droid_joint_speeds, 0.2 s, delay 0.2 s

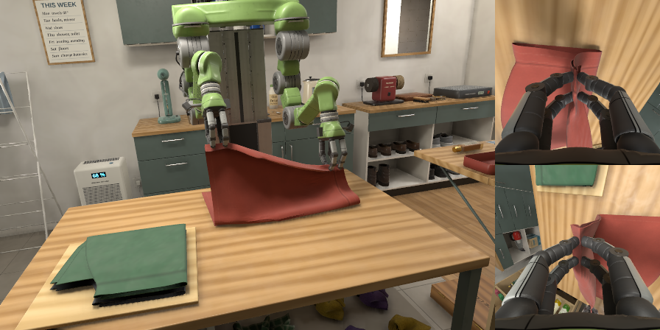R joints -4 -42 84 90 130 132 -50, 472 -179 251, 47 0 -88, -88 -9 -47, 0, tips 18 -4 148, 18 12 147, -18 10 147, -18 -6 148. L joints 2 -28 52 98 129 137 -46, 443 206 119, 26 0 -97, 96 12 25, 1, tips 18 6 146, 18 -11 145, -18 -9 146, -18 7 147. Torso joints 732. Base. Camera 1424 -283 488, -93 18 -31, 21 97 -7

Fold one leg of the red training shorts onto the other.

[-0.01, 0.04, -0.01, -0.05, 0.00, -0.01, 0.01, 1.00, 0.000, 0.000, 0.000, 0.000, 0.000, 0.000, 0.000, 0.000, 0.000, 0.000, 0.000, 0.000, 0.01, 0.03, -0.02, -0.01, 0.03, -0.03, 0.01, 1.00, 0.000, 0.000, 0.000, 0.000, 0.000, 0.000, 0.000, 0.000, 0.000, 0.000, 0.000, 0.000, 0.000, -0.033, -0.002, 0.00]
